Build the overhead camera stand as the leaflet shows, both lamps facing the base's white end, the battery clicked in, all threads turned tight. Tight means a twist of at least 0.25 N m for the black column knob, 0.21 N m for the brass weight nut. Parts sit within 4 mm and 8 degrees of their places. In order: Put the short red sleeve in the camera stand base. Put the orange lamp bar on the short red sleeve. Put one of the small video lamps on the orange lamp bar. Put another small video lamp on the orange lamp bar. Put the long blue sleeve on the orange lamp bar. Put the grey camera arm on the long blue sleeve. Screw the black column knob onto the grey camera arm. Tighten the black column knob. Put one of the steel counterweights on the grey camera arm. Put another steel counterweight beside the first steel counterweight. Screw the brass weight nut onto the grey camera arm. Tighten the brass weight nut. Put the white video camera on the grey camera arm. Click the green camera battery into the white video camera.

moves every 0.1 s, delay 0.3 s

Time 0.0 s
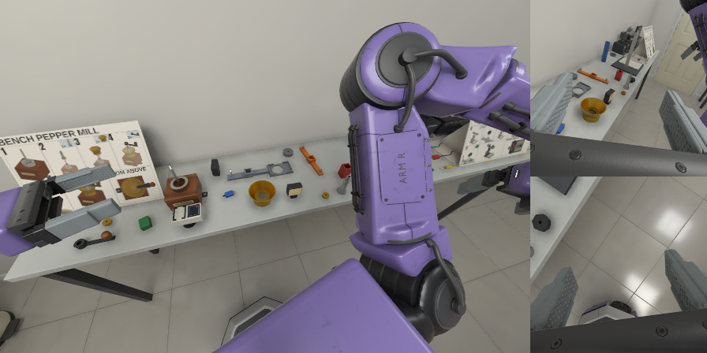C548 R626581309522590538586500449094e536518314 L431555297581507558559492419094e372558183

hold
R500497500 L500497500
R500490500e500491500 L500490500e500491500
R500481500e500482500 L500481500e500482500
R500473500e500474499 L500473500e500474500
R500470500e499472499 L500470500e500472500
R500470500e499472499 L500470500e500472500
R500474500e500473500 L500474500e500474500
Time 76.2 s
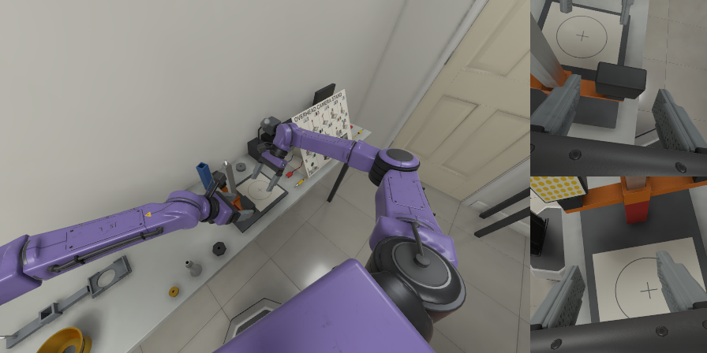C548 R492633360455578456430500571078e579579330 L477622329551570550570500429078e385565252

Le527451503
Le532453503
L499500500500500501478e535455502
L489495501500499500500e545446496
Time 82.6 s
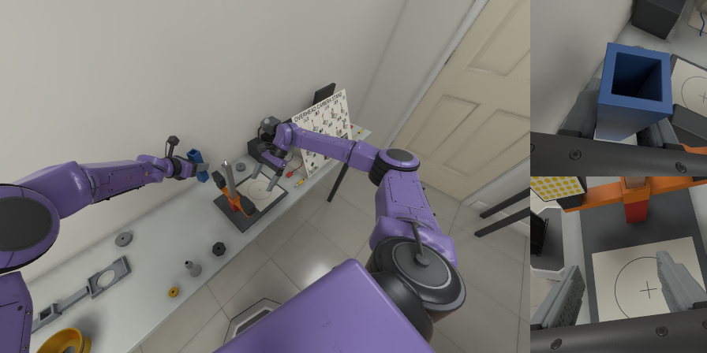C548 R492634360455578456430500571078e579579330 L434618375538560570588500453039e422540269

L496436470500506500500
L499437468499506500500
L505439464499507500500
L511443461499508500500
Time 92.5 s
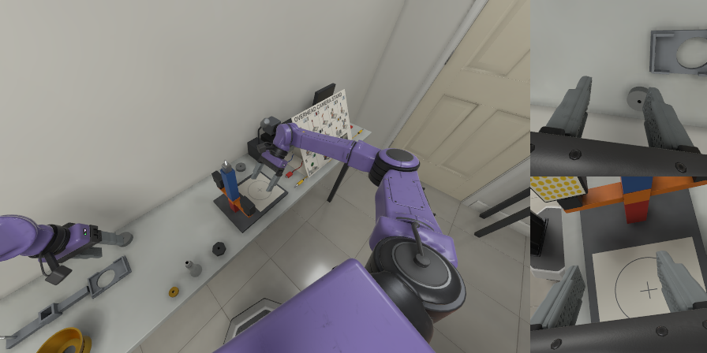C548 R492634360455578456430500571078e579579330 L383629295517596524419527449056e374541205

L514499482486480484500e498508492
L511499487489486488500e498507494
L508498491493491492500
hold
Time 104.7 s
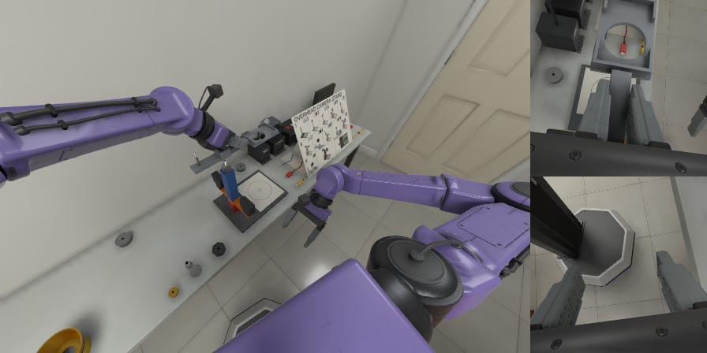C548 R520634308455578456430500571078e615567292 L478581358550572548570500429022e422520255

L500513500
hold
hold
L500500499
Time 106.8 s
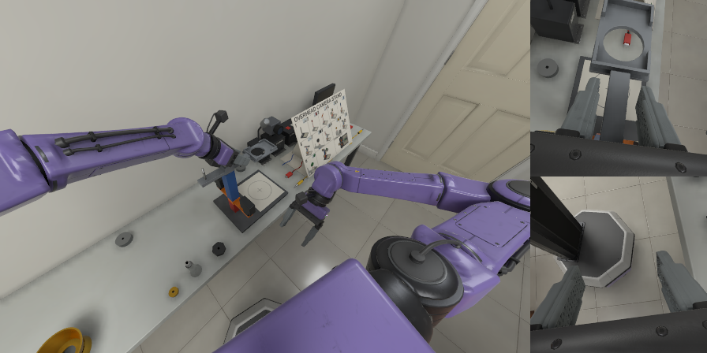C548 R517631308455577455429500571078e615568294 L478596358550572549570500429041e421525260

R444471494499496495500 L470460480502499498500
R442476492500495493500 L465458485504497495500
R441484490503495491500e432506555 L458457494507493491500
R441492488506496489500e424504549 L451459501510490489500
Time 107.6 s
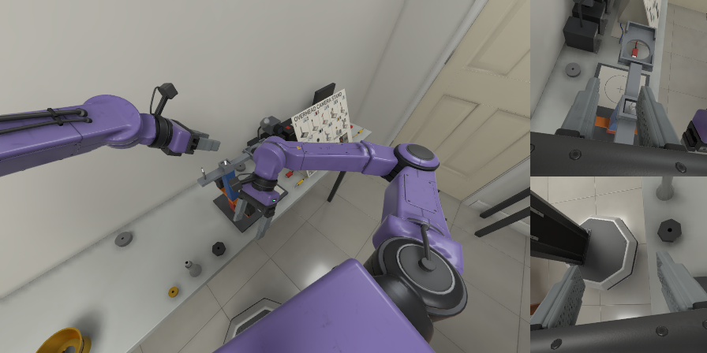C548 R479614304474585453424512564078e578573331 L454571351551559562578499437041e402518239

R468536499519501489500 L435513489508479494500
R473540503520501490500 L437522485506479495500
R477546507521502492500 L441530481504480497500
R479548510521502493500 L444536477502480498500
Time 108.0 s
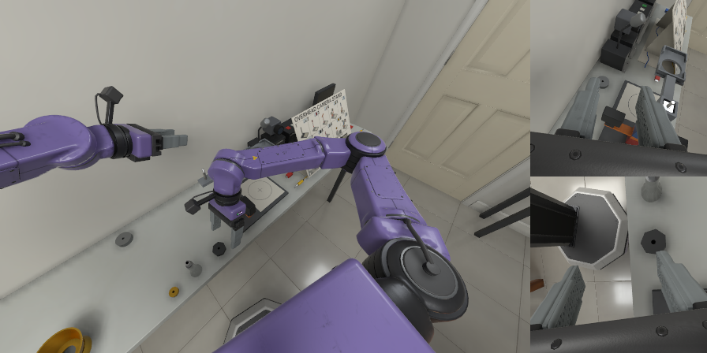C548 R466621301488594468425512564078e558571337 L435569350543547577588497453041e393521230

R484544510518502495500 L449541473500481500500
R489534508513501496500 L453545471498481500500
R495521505508501498500 L458548469497482501500e495504485
L461550468496483501500e496503489
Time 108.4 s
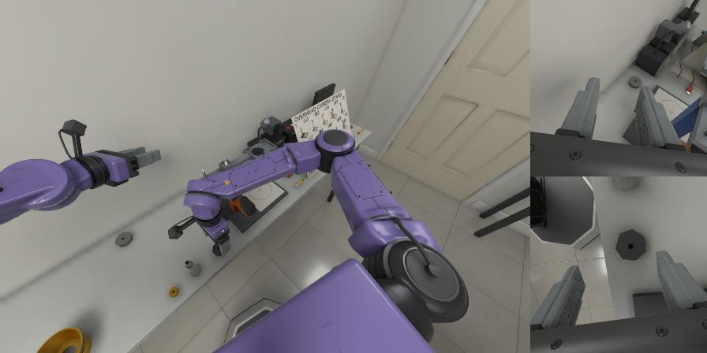C548 R458637303497600491427505568078e540570337 L414579343525541588597496475041e385525220

L465552466495484501500
R500501501 L468553465494485502500
L471556463493486502500
L474557463492487502500
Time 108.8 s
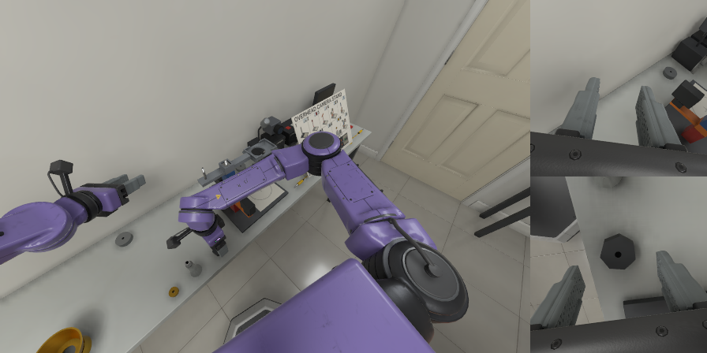C548 R456643305500600500428500569078e532570335 L400596332506544589600495496041e382527214

L478558464492487501500
L481557465492489501500e492514508
L485548470494491501500
L489536477495493501500
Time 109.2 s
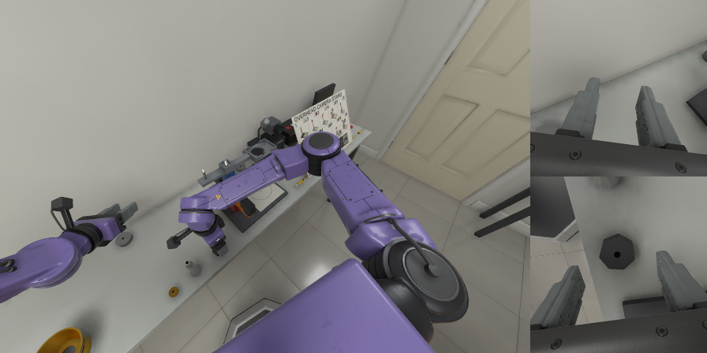C548 R456644305500600500428500569078e532570335 L390615320491551586599498512041e380530212

L494521487
L497510494
hold
hold
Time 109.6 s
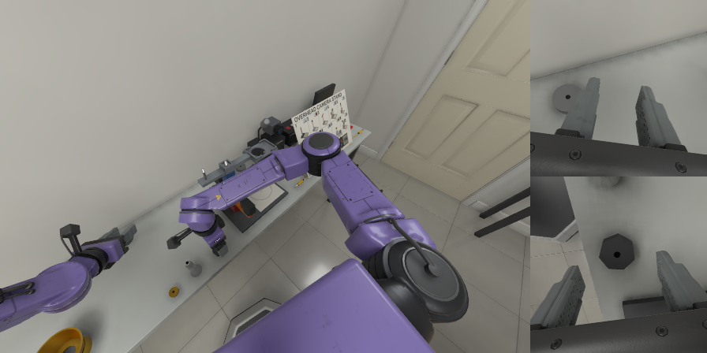C548 R456644305500600500428500569078e532571335 L385631310482557580597500523041e377536214

hold
R501509499
R501518499500501500500e498513499
R501528499e499519499
R501531499
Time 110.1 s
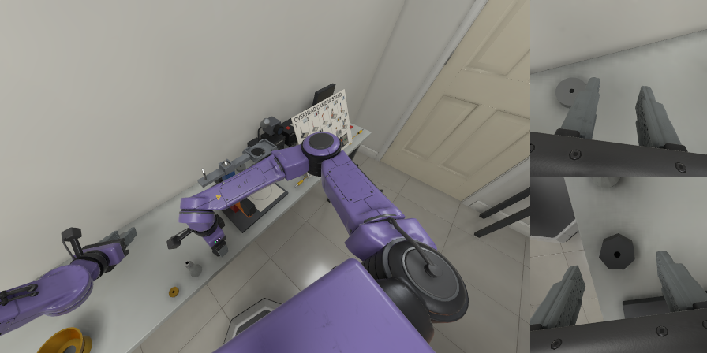C548 R456644305500600500428500569078e532571335 L384632309481557580597500523041e376537214

R501528499
R501522500
R500513500
R500506500
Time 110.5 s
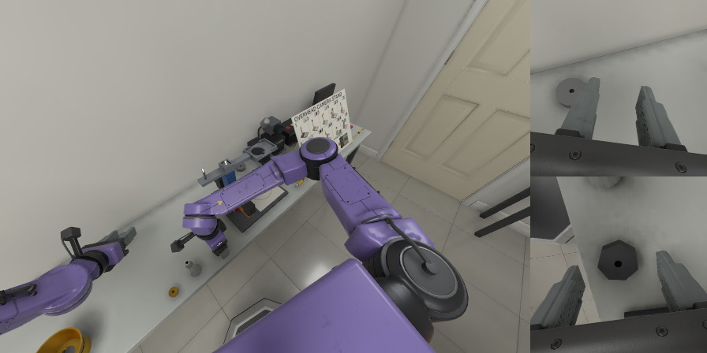C548 R456651305500600500428500570078e531575335 L384632309481557580597500523041e377536214

hold
R500500500500500500460
R500500500500500500460
R500500500500500500460
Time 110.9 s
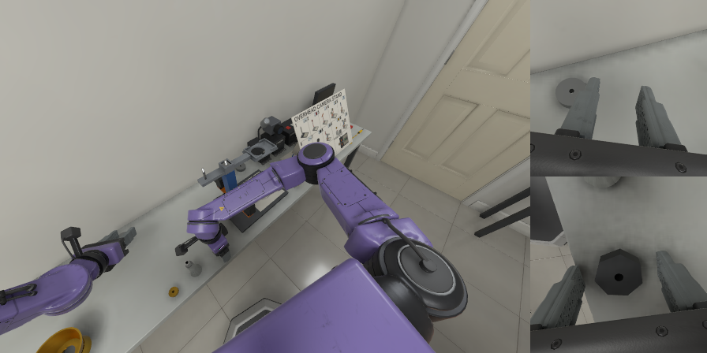C548 R456657304500600500428500570078e531578335 L384632309481557580597500523041e377536214

R500500500500500500460
R500500500500500500490
R500500500500500500490
R500500500500500500490
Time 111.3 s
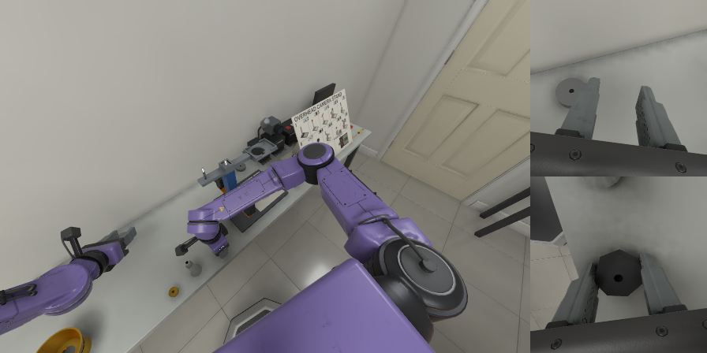C548 R456657305500600500428500570046e531578335 L384632309481557580597500523041e377536214

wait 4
R500495500
R500488500
R500479500
R500474499
R500474500
R501479500
R501487500
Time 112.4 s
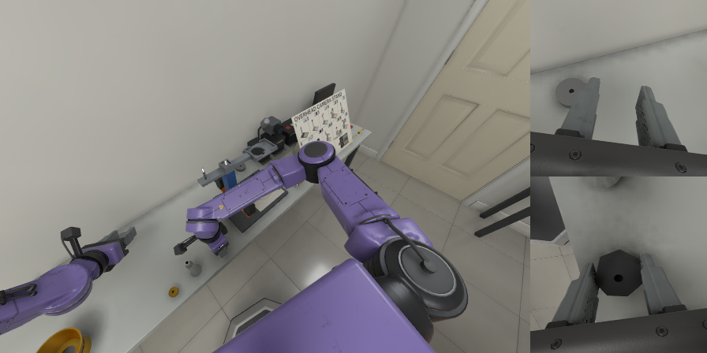C548 R456654304500600500428500570046e531576335 L384632309481557580597500523041e377536214

hold
R500498500
hold
hold
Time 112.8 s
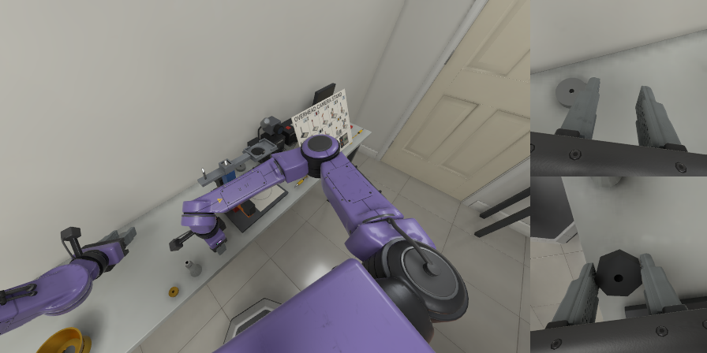C548 R456646304500600500428500570046e532572335 L384632309481557580597500523041e377536214

R503491503500498500500
R506481507500495500500
R512465513500491500500
R517454518500488500500
R520445521500486500500
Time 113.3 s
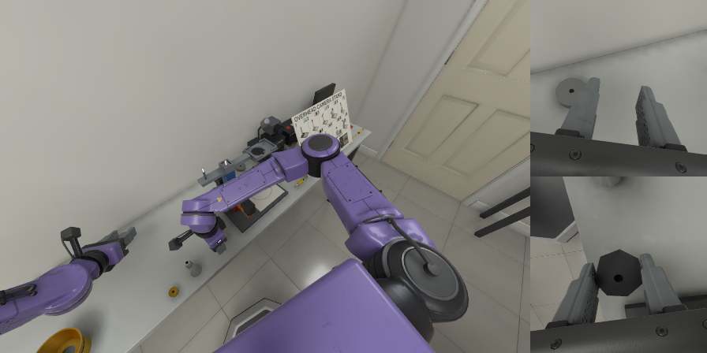C548 R456646305500600500428500569046e532572335 L384632309481557580597500523041e377536214

R521442522500484500500e532470500
R521441522500484499500
R521441522500484499500
R521440523500484499500
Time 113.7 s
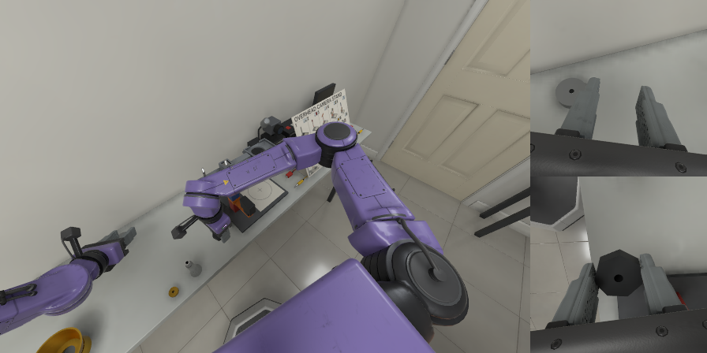C548 R461632310499600500420499560046e540563337 L384632309481557580597500523041e377536214

R521440522500484499500
R521440522500484499500
R521441523500484499500
R519443528500484499500
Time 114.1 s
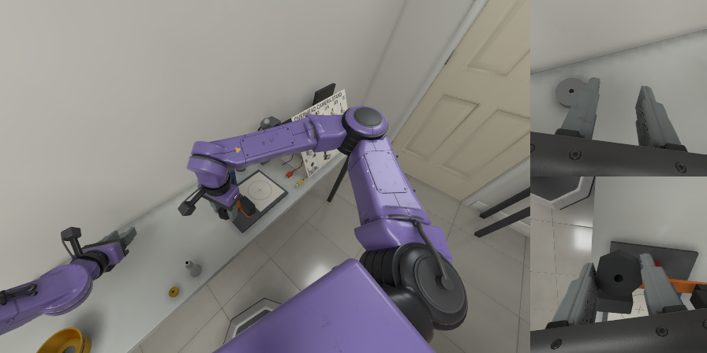C548 R468612318499600500410499543046e551553335 L384632309481557580597500523041e377536214

R516449536500483500500
R509462546500482500500
R501476555500482500500
R487489557500482499500
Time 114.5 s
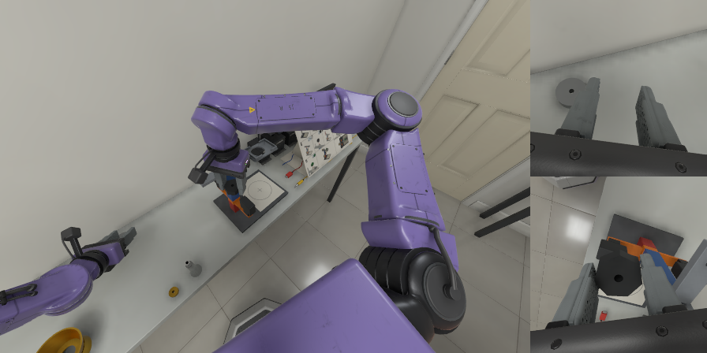C548 R475592326500600500403499526046e559543332 L384632309481557580597500523041e376537214

R474496553500483499500
R468499539501486500500
R469500524501490500500
R480500511501494501500
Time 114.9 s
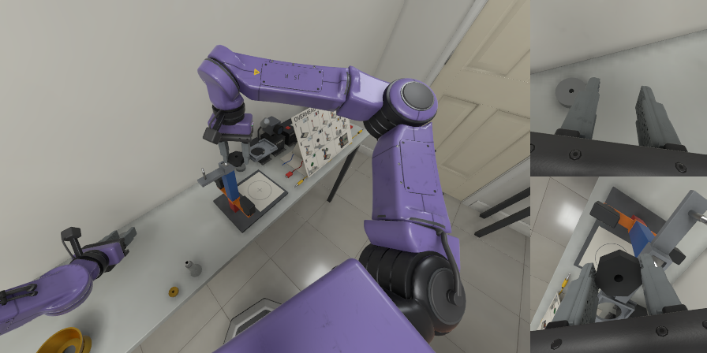C548 R476581343499600499400499505046e558538329 L384632309481557580597500523041e376536214

R490500504
R497501501501499501500
hold
hold
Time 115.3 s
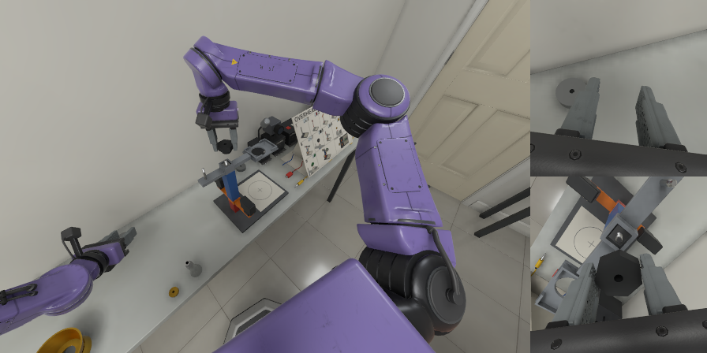C548 R466581353500600499400500491046e546537329 L384632309481557580597500523041e377536214

hold
hold
R501500490
R502502482500499500500
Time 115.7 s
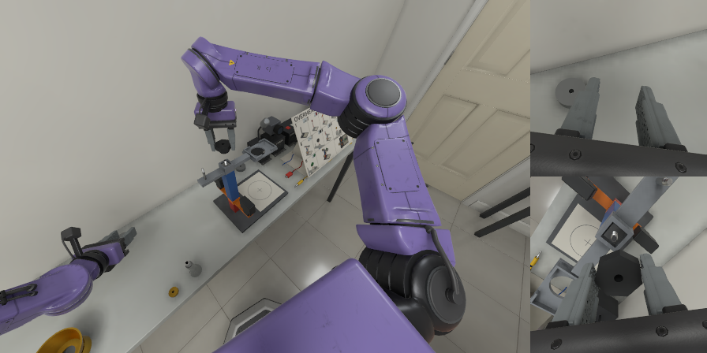C548 R465581354499600500401499490046e545537330 L384632309481557580597500523041e376536214

R502507481
R501512486e505508504
R501514492e503510505
R500513497
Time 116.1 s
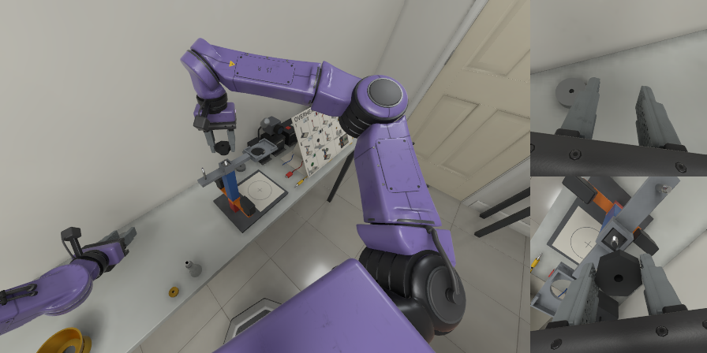C548 R465582351499600500401499490046e546537329 L384632309481557580597500523041e377536214

R500509499
hold
hold
hold
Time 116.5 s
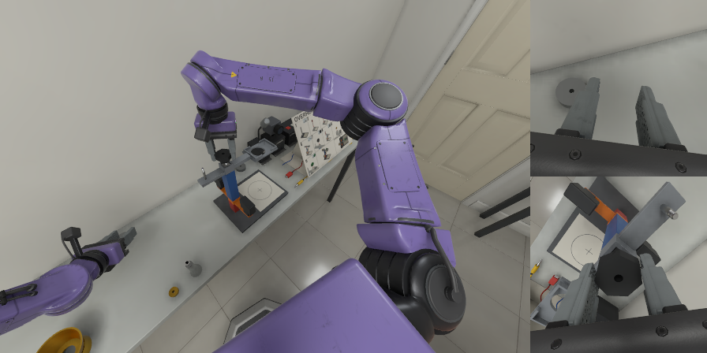C548 R466586347500600500401500489046e548540331 L384632309481557580597500523041e377536214

hold
R500499500
hold
hold
R499499500
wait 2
R499501500
R500503500
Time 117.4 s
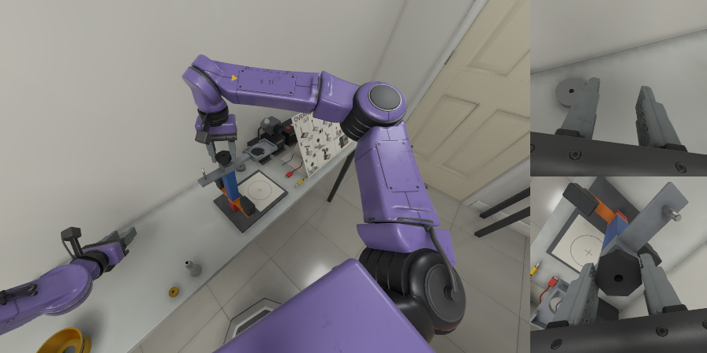C548 R466587347500600500401500489046e548540331 L384632309481557580597500523041e376536214

R500505500
R500505500500504500500
R499503499500521500500
R499502500500542500500
R499502500500557500500
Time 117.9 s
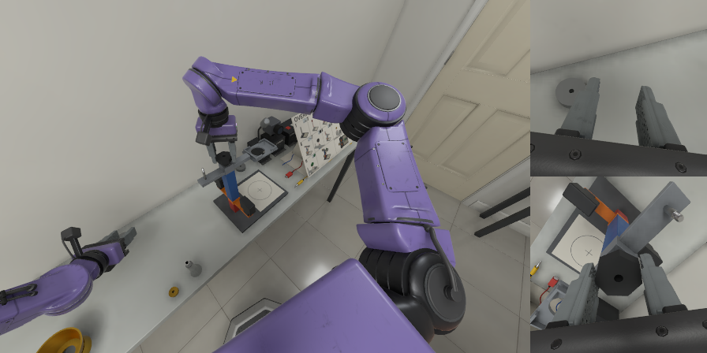C548 R466588347500600500401500489046e548540331 L384632309481557580597500523041e376536214

R499502500500564500500
R499502500500566500500
R499502500500566500500
R499502500500566501500
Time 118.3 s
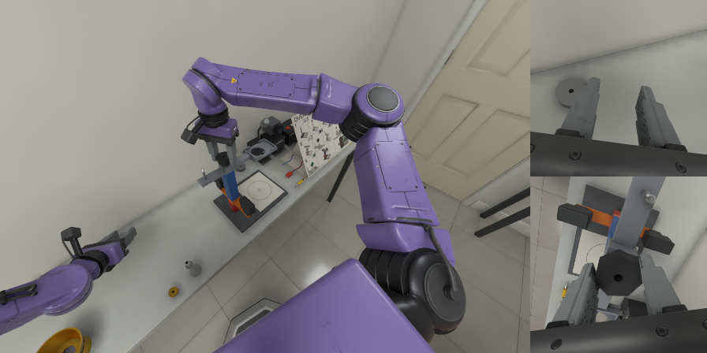C548 R466588347500600500407500536045e548541332 L384632309481557580597500523041e376537214

R499502500500566501500e500510504
R499502500500566500500
R499502500500566500500
R499502500500566500500 L500500500
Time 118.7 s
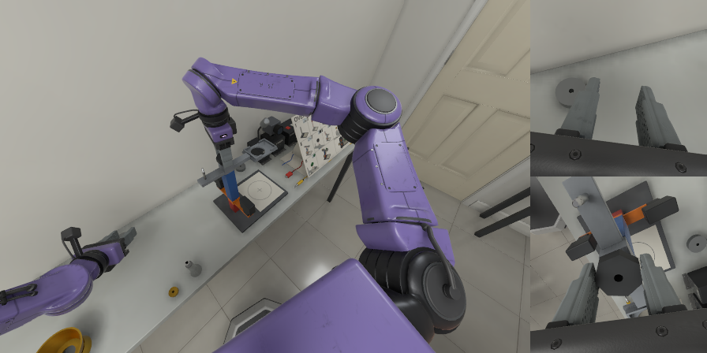C548 R466588347500600500459500591045e548543332 L384632309481557580597500523041e376536214

R499502500500566500500
R499502500500566500500
R499502500500566500500e498512504
R499502501500566500500
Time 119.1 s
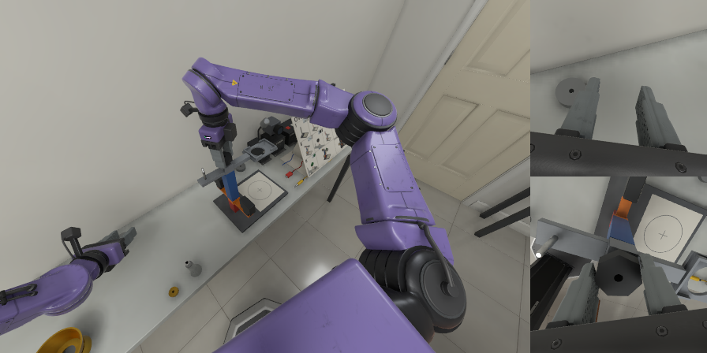C548 R466588347500600500534500594045e547545333 L384632309481557580597500523041e376536214

R499502501500566500500
R499502501500566500500
R499502501500566500500
R499502501500566500500
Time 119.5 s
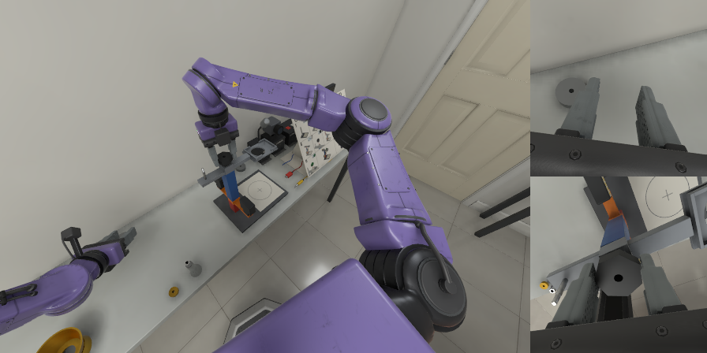C548 R466588347500600500590500543045e547548334 L384632309481557580597500523041e376536214

R499502501500566500500
R499502501500566500500
R499502501500566500500
R499502501500566500500
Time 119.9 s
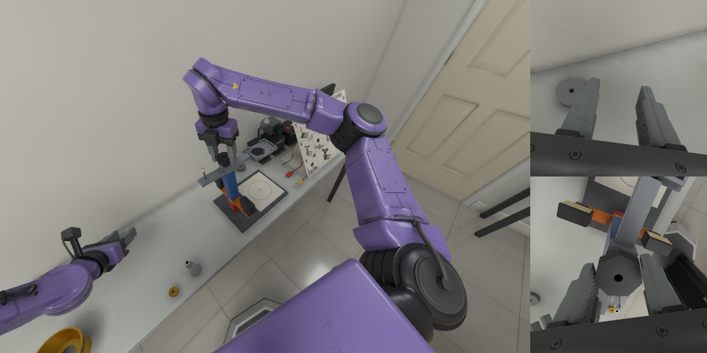C548 R466588347500600500595500468045e547551335 L384632309481557580597500523041e376536214

R499502500500566500500e496515503
R499502500500566500500
R499502500500566500500
R499502500500566500500
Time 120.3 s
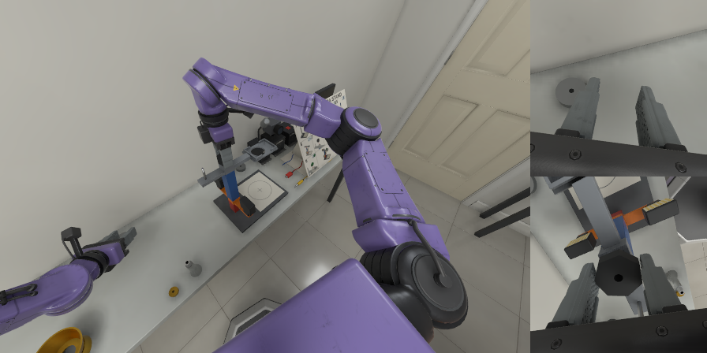C548 R466588347500600500545500411045e546555336 L384632309481557580597500523041e376536214

R499502500500565500500
R499501500500562501500
R499501500500559501500e493521502
R499501500500545501500
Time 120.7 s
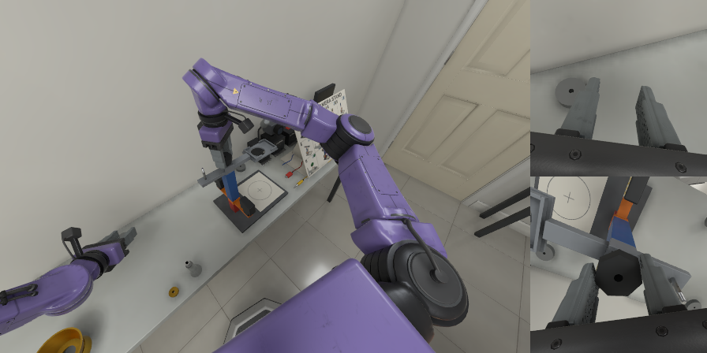C548 R466588347500600500470500405045e545559337 L384632309481557580597500523041e376537214

R499501500500527500500
hold
hold
hold
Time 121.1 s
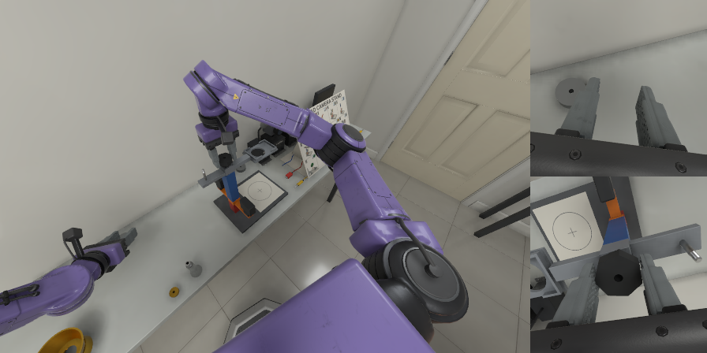C548 R466589347500600500420500441045e543566337 L384633309481557580597500523041e376537214

R499501500500500500512
hold
hold
R500500500500495500500
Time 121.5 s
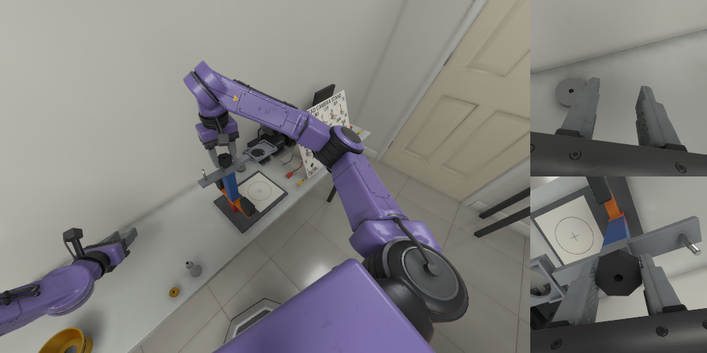C548 R466589347500600500416500445045e542567337 L384633309481557580597500523041e376537215

R501500499500487500500
R501500500500472500500
R500500500500454500500
R500500500500440500500
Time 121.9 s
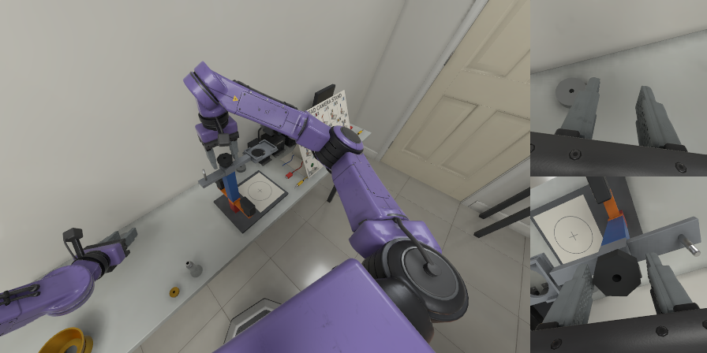C548 R466590347500600500418500443057e542567337 L384633309481557580597500523041e376537215

R500500500500433500500
R500499500500431500500e505488499
R500499500500431500500
R500500500500431500500
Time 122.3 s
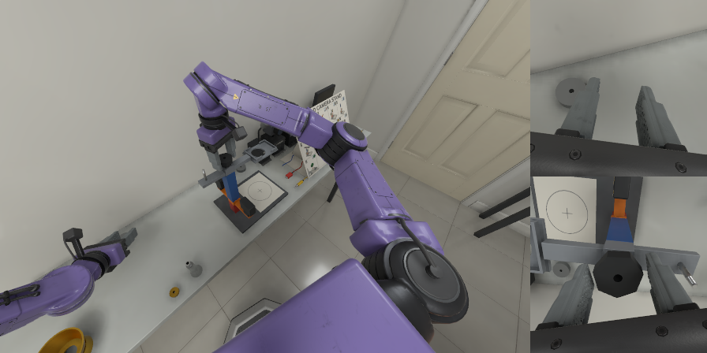C548 R466590347500600500460500408057e544565337 L384633309481557580597500523041e376537215

R500500500500431500500
R500500500500431500500
R501499500500431500500
R501499500500431500500
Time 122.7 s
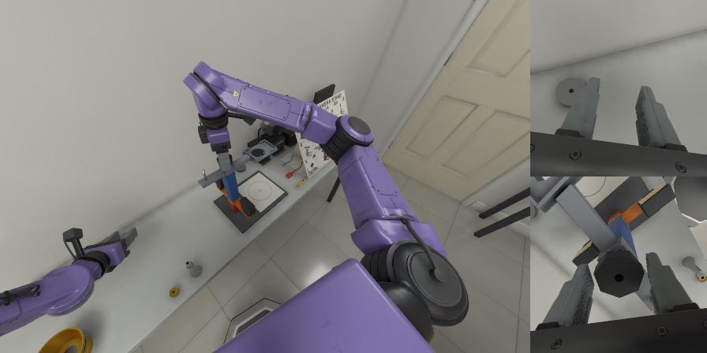C548 R466590347500600500540500408057e545560337 L384633309481557580597500523041e376537215

R500499500500431500500
R500500500500431500500e502491498
R500500500500431500500
R500500500500431500500
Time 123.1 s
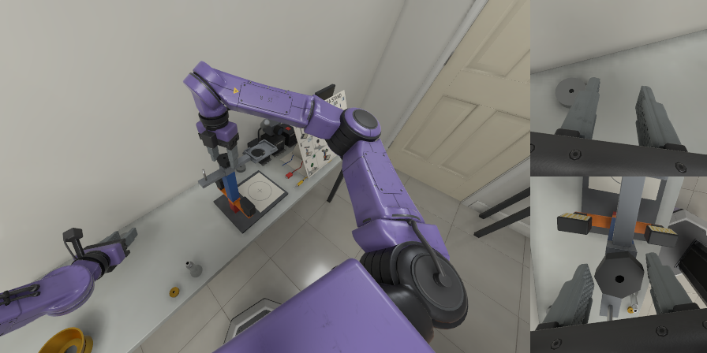C548 R466590347500600500594500467057e546555336 L384633309481557580597500523041e376537215

R500500500500431500500
R500500500500431500500
R500500500500431500500
R500499500500430500500
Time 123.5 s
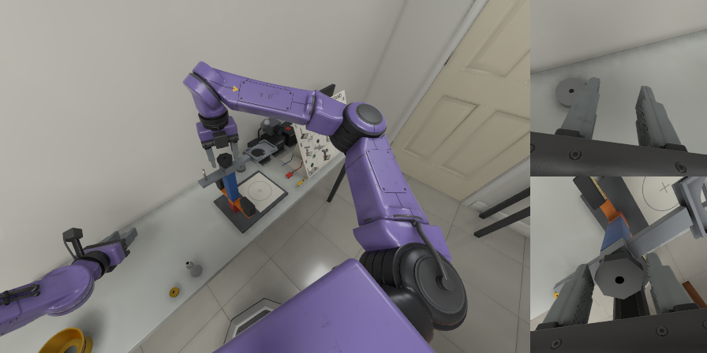C548 R466590347500600500589500546057e547552335 L384633309481557580597500523041e376537215

R500499500500430500500e502494498
R500499500500431500500
R500500500500431500500
R500500500500431500500
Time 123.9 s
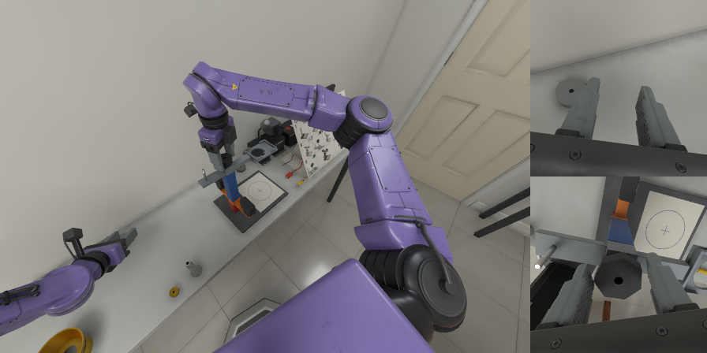C548 R466590347500600500526499597057e547548334 L384633309481557580597500523041e376537215

R500500499500431500500
R500500499500431500500
R500500500500431500500
R500500500500445500500
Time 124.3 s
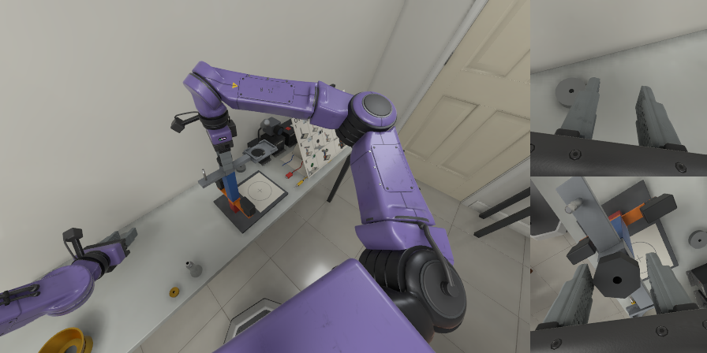C548 R466590347500600501447499585057e548546333 L384633309481557580597500523041e376537215

R500500500500467500500
hold
R500500500500496500460
R500499500500499500460
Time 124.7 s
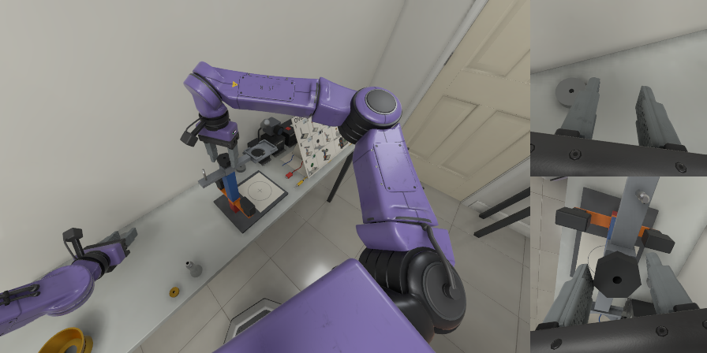C548 R466590347499600500404499527057e548543332 L384633309481557580597500523041e376537215

R499499501500500500460
R499499500500500500490
R499499500500501500490
R499499500500514500490
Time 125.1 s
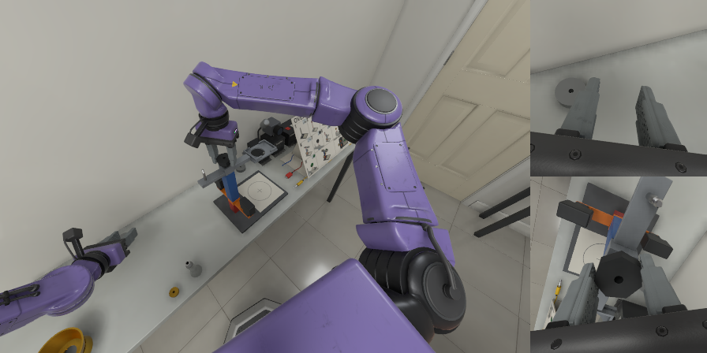C548 R466590347500600500402500520045e548543332 L384633309481557580597500523041e376537215

R499499500500535500500e498507503
R499499500500554500500
R499499500500564500500
R499499500500567500500
R499499500500568500500
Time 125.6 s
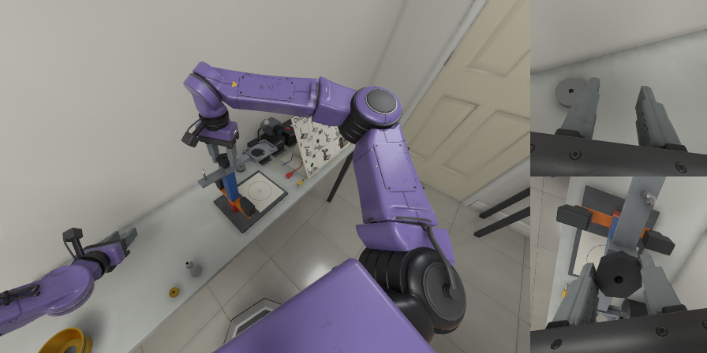C548 R466590347500600500406500534045e548543332 L384633309481557580597500523041e376537215

R499499500500568500500
R499499500500568500500
R499499500500568500500
R499499500500568500500
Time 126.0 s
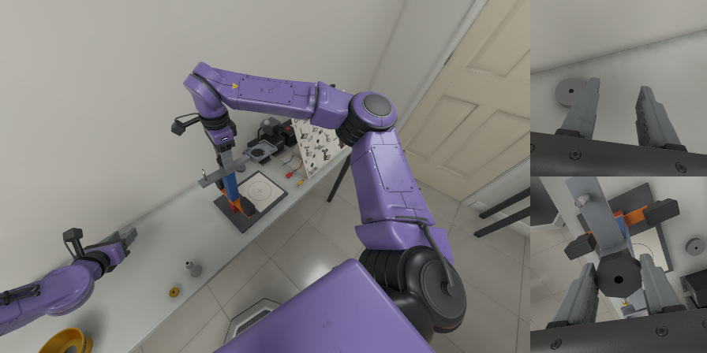C548 R466590347500600500456500590045e548546333 L384633309481557580597500523041e376537215

R499499500500568501500e500510503
R499499500500568501500
R499499500500568500500
R499499500500568500500
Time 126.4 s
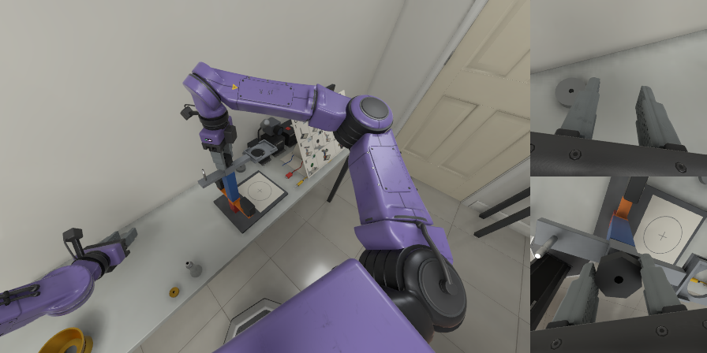C548 R466590347501600500533500594045e547548334 L384633309481557580597500523041e376537215

R499499500500567500500e498513503
R499499500501567500500
R499499500500568500500
R499499500500568500500
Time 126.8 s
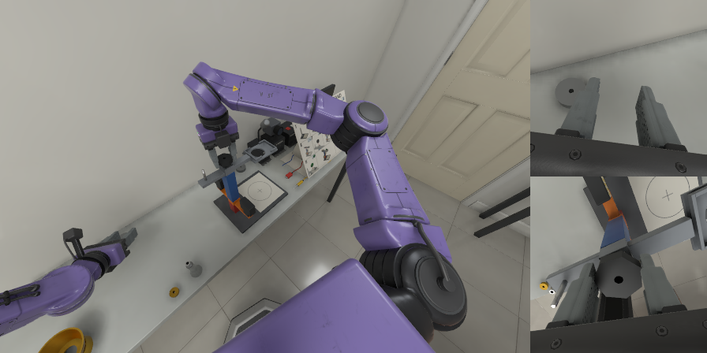C548 R466590347501600500590500543045e547551335 L384633309481557580597500523041e376537215

R499499500500568500500
R499499500500568500500
R499499500500568500500
R499499500500568500500
